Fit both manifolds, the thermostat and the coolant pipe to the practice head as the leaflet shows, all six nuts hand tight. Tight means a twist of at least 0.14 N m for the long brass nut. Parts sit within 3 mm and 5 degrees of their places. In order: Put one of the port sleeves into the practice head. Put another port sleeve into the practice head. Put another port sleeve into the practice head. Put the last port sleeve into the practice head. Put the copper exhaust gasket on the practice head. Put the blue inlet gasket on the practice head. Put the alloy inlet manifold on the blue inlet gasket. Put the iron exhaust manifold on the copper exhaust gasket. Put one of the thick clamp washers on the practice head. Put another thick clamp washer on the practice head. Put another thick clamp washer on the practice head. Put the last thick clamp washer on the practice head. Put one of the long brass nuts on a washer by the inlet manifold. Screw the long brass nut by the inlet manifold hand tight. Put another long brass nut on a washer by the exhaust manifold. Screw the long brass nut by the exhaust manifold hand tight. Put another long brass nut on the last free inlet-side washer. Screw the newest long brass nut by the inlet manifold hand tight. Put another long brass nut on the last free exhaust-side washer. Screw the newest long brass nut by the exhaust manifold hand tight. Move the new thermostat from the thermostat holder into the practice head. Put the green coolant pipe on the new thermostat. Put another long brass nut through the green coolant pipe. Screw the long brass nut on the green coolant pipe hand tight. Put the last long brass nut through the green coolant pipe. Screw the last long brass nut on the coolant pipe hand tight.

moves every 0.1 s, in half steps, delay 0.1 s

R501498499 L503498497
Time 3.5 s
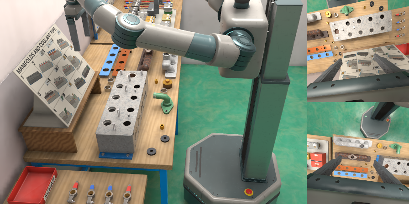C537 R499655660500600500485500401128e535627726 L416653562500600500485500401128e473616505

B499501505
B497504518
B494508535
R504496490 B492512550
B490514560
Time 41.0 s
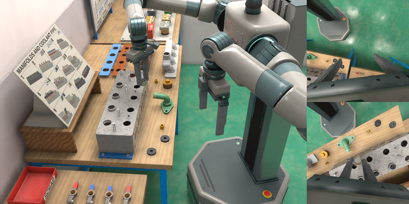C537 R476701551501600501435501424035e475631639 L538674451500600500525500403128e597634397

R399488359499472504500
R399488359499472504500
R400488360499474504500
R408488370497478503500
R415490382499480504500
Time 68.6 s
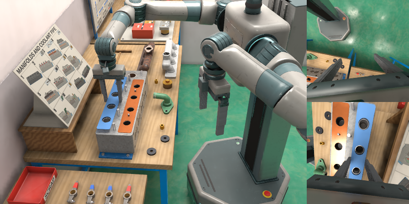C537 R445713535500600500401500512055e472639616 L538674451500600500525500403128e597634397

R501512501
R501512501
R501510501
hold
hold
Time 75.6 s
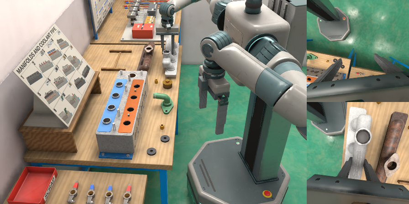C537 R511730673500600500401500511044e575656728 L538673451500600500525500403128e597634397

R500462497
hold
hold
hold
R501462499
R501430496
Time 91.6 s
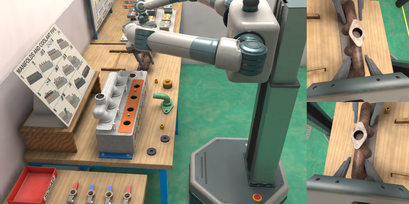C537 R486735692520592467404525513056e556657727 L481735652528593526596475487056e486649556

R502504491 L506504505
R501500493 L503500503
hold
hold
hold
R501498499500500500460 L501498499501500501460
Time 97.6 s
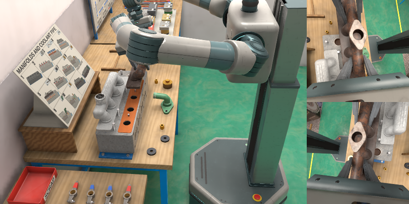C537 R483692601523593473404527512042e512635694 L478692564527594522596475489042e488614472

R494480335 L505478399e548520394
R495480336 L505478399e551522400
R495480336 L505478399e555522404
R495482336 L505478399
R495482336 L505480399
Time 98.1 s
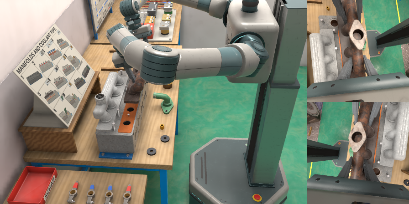C537 R482692574523594473404527512042e499633673 L478692537526594522596475490042e499617449

R496484342 L506482405
R497498361 L506496425
R498512387 L506510452e535532453
R499524421 L506522484e516524477
R499528448 L506526511e501520493
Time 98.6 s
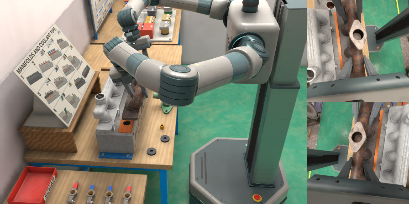C537 R481694551523594474404527511042e492633652 L477694514526594522596476490042e511624433

R498520463 L508518527e494518500
R500510467e497512492 L510510531
R500498467
hold
hold
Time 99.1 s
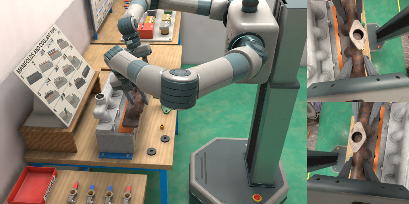C537 R481701549523593473404527511042e491637649 L477701512526594522596475490042e512626431

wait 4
L507480534513500498500
hold
hold
hold
R492482473 L500482535
R483482477 L492484536
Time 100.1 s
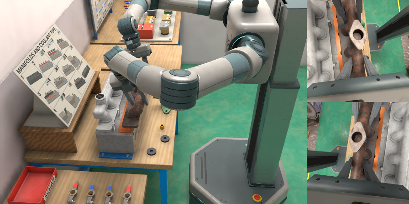C537 R481701549523593473404527511042e491637649 L477701512526594522596475490042e512626431

R475484477 L482486538
R469486477 L476486538
R472488477 L479488538511500499500
R478488477 L486488536
R488488475 L495490536
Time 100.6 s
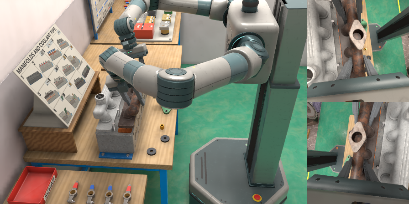C537 R476702550523594473404527511042e490638649 L472702513526594522596475490042e509627434

R495490473 L502490534
R499494472 L506494532
R500496470 L507498531
R499500472 L507500531
R499500472 L507500531
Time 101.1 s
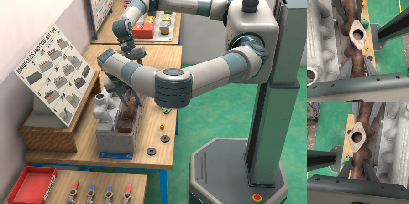C537 R475705551523594473404527512042e490639649 L471705514526594522596476490042e508628435

R500500470 L507502531
R502500472 L509500532
R502494472 L509494532
R502490472486504506500 L509488532510500498500
hold
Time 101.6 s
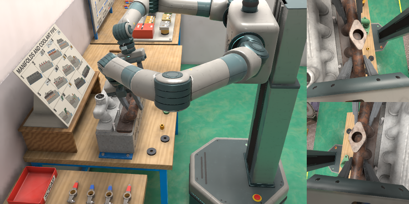C537 R475708551523594474404526512042e490641648 L471708513526594522596476490042e508630434

hold
hold
R502492480 L507490522
R502492489 L506490514
R503494497 L505492507
R504496504487504505516 L503494500510500498516
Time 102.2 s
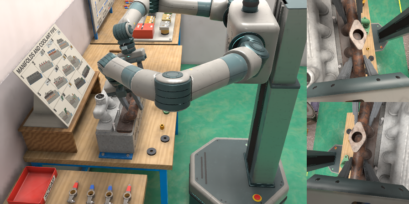C537 R475708551522594473404526512042e490641648 L471708513526594522596476490042e508630434

L504494498
hold
R500498503
R499496504496500502500 L500496500
R498480509 L497480497
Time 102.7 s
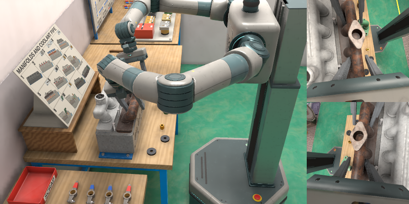C537 R475708551520593468404525512058e491642652 L471708513527593526596475489058e509631433

R495462514 L493462493e502480504
R491438516 L487438491e502470507
R485420516 L481420491
R481402515 L477402493
R477394519501500501500 L474394490497502503500
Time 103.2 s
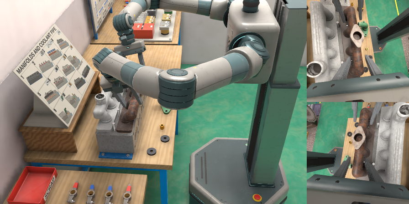C537 R473698553520592468404525512058e492638654 L468698511527593527596475489058e510628433

R479398538512498508500 L470398473491504510500
R481410559523496516500e517412494 L470410453481504521500
R486428574532494521500 L470428435474504528500
R491444581538494524500 L473444426469504531500
R494460581539496525500 L475458426468504533500e527462492
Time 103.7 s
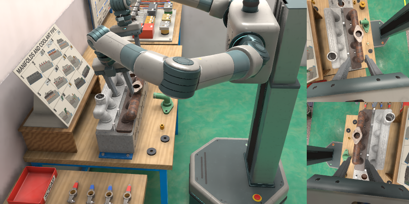C537 R468680563512597480402515512058e494623654 L461680503517597517598485489058e512619434

R495468574538498524500 L477468433469504531500
R497480554528500517500 L485478454477502522500
R500488530
L498494493495500506500
hold
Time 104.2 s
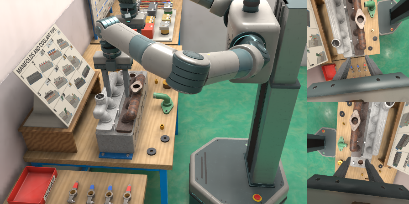C537 R467675574500600499401500512058e498611654 L458675492501600501599499488058e517614432

hold
hold
hold
R503498503
R503498506 L503498506
R503500506
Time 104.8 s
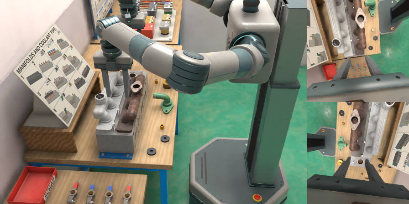C537 R467675574500600500401500512058e498611654 L458675492500600500599500488058e517613432

hold
hold
R503498503 L503498503
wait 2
B500500501
B501501509
B502501521
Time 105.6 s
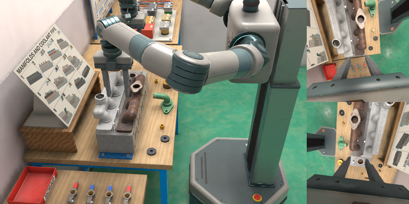C537 R467675575500600500401500512058e498611654 L458675493500600500599500488058e517613432

B503502535
B504502547
B506503557
B506504565
B506504570
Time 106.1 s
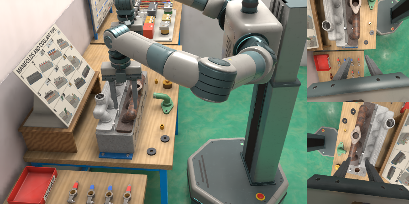C537 R466675554500600500400500498058e485611637 L468675471500600500600500503058e536613419

B507504573
B507504574
B506504572
B506503567
B506503560
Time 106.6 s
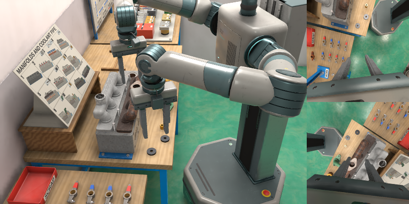C537 R471675514500600500404500471058e467611599 L495675435500600500595500530058e575613403

B505503551
B503502539
B502501526
B501501513
hold
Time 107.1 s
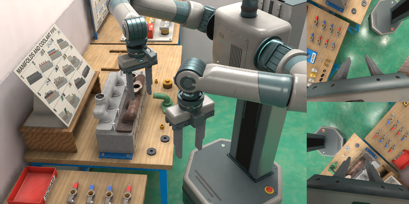C537 R480675490500600500411500455058e461611573 L518675416500600500589500546058e601613399

hold
hold
hold
R496470513 L507472504
R487448532 L517450508
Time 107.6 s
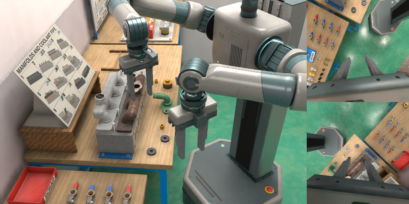C537 R480675489500600500411500454058e461611572 L518675416500600500589500546058e602613399

R468458574500502500500 L553448519
R451492615 L595466530
R437524643500504500500 L625488538e601522490
R432540655500504500500 L639504540e614534491
R431544659500506500500 L643514542e617544493
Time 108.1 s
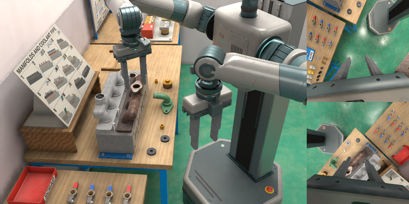C537 R473671504500600500411500455058e457611588 L531668420499600500589501546058e613614399

R429546660501506499504 L646518541
R429546660501506499500e496546659 L643518542
R431548659503506500500e507544655 L635516539
R431546659501506501500 L608518531
R431546659501506501500 L576518523
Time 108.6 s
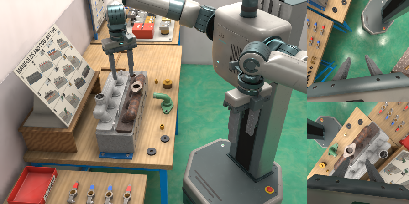C537 R458681537500600499409500459062e454620622 L559671427499600499589502546058e637625398

R428546659500506500500 L545512514
R428548659501506499500 L520506508
R429548660503506500500e548546625
R431546659503506500500
R432546657501506501500
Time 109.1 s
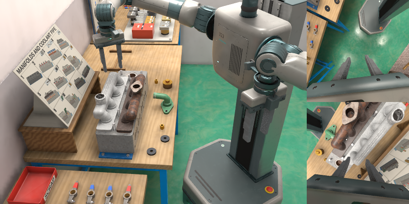C537 R443691569500600499407500462062e461631652 L569674430499600500589501546058e644631399

R431546659501506501500
R431546659501506501500
R429548658
R428556651501504501500e548528560
R427568634501504501500
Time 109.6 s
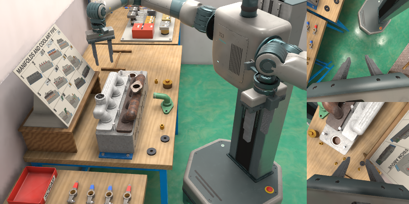C537 R428700601500600499406500466062e473640673 L569674430500600500589500546058e644631399

R430590585
R438608535
R447616490
R457610467
R473594467
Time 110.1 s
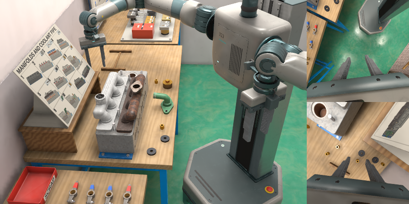C537 R414719617501600500405501468062e475646676 L569674430500600500589500546058e644631399

R488574478
R497546489
hold
hold
hold
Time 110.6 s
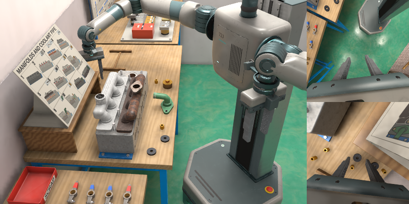C537 R410734614500600500405500468062e471650671 L569674430500600500589500546058e644631399

R501500499
hold
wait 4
R501496496 L504500498
hold
hold
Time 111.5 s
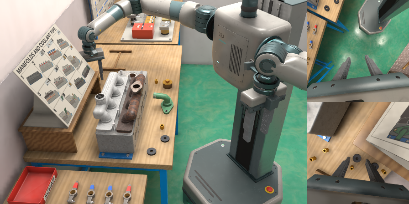C537 R410734613500600500405500468062e471650671 L569674430500600500589500546058e644631399

hold
hold
R504522504
R507542507
R507550507
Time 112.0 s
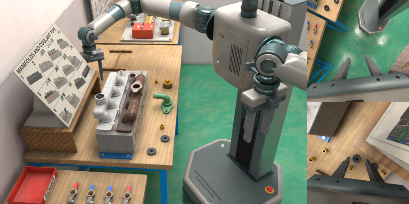C537 R410736613500600500405500468062e470650671 L569674430500600500589500546058e645632399

R504542504
R504526501
hold
hold
hold
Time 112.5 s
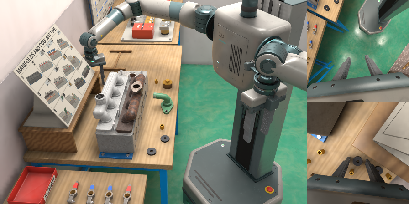C537 R411743613500600500405500468062e470653670 L569674430500600500589500546058e645632399

R501498501500500500460
R501498501500500500460
R501498501500500500460
R501498501500500500461
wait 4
R507468507e506484508
R516434518
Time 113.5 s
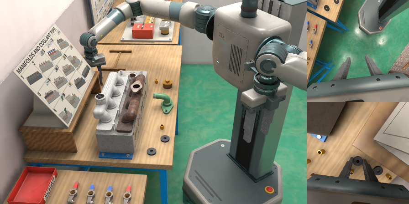C537 R411743614500600500405500468038e470653670 L569674430500600500589500546058e645632399

R537398534499494501500
R561380540500484500500
R585380507500462500500
R599390463500442497500 L503498500
R607402422501424499500
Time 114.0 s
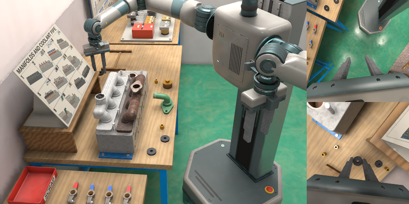C537 R419724618499600500408499460038e478648680 L569674430500600500589500546058e645631399

R607410397501416499500
R608414388501414499500e467466462
R609416386500412497500e460462452
R609416386500412497500e452454437
R608420388500414497500e449450429
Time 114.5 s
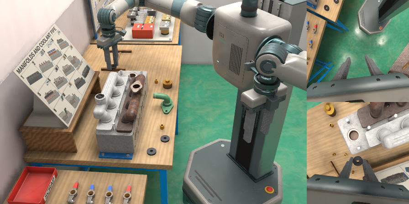C537 R440706599499600500444499417038e476642677 L569674430500600500589500546058e645631399

R600440396500430497500
R587466411500450497500
R560502441500472497500
R534526469499486499500
R514528488
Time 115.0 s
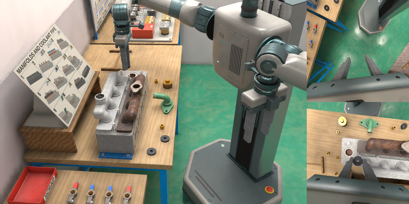C537 R459696580499600500486500401038e467635664 L569674430500600500589500546058e644631399

R506518497
R503506500
hold
hold
hold
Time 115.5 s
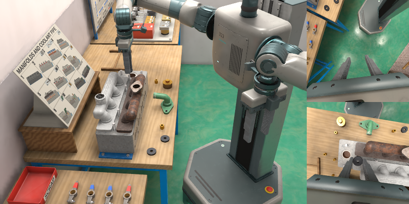C537 R461700578500600500488500401038e466636663 L569674430500600500589500546058e645631399

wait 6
R500500503
R499502504
R499508504
R500510503
R501512501
R501512501
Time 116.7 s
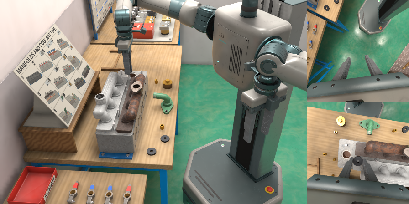C537 R460701578500600500488500401038e466637663 L569674430500600500589500546058e645631399

R501512501
R501512501
R501512501
R501514501
R501514501
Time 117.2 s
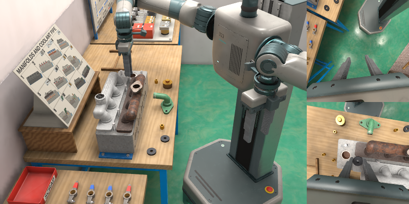C537 R460704578500600500488500401038e466638663 L569674430500600500589500546058e645631399

R501512501
R501512501
R501514501
R501498501
R500490500
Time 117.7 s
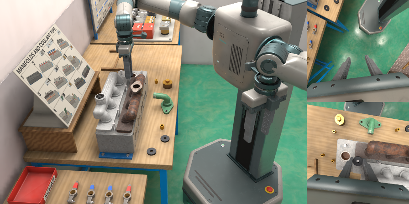C537 R460707578500600500488500401038e466640663 L570674430500600500589500546058e645631399

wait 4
R500498500
R500500500
R500502500
R500506500
R500508500
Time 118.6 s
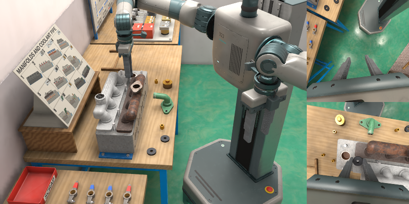C537 R460706578500600500488500401038e466639663 L570674430500600500589500546058e645631399

hold
R500506500
R500504500
R500506500
R500504500
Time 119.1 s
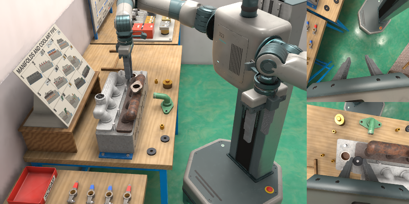C537 R460707578500600500488500401038e466640663 L569674430500600500589500546058e645631399

R500504500
R500504500
R500506500
hold
R500504500
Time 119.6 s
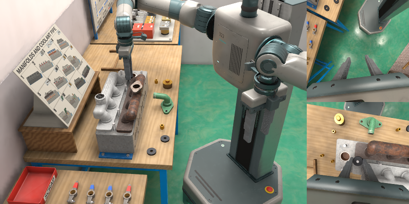C537 R460709578500600500488500401038e466641663 L569674430500600500589500546058e645631399

R500504500
R500506500
R500506500
hold
R500502500
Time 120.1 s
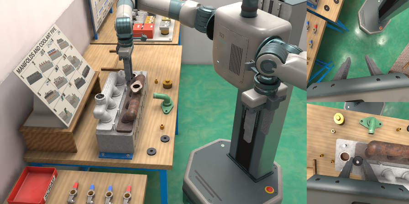C537 R460710578500600500488500401038e466641663 L569674430500600500589500546058e645631399

R500502500
R500504500
R500504500
R500504500
R500504500
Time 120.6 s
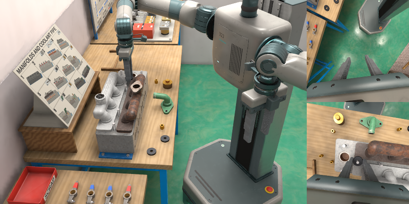C537 R460711578500600500488500401038e466642663 L570674430500600500589500546058e645631399

hold
R500506500
hold
R500504500
R501504499
hold
R499504499
R497504500
R499504501
hold
R500504503
hold
R501504501
R503506503
R504504501
R503504500
hold
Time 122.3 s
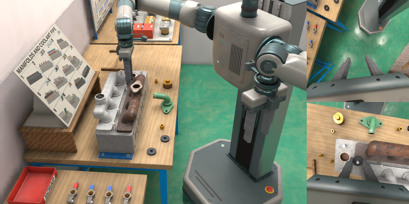C537 R460711578500600500488500401038e466642663 L569674430500600500589500546058e645631399

R504504498
hold
R503506497
R500504497
hold
R497504497
R496504499
hold
R494506500
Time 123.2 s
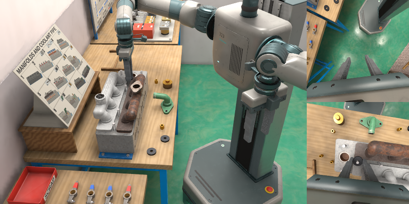C537 R460711578500600500488500401038e465642663 L570674430500600500589500546058e644631399

R493504502
hold
R493504505
hold
R495504506
R497504506
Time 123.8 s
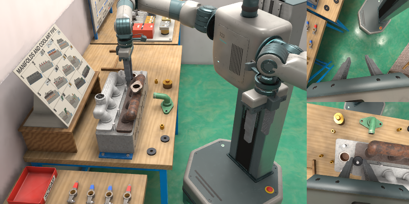C537 R460711578501600500488500401038e466642663 L570674430500600500589500546058e645631399

R500504506
R503506506
R506504505
R507504504
hold
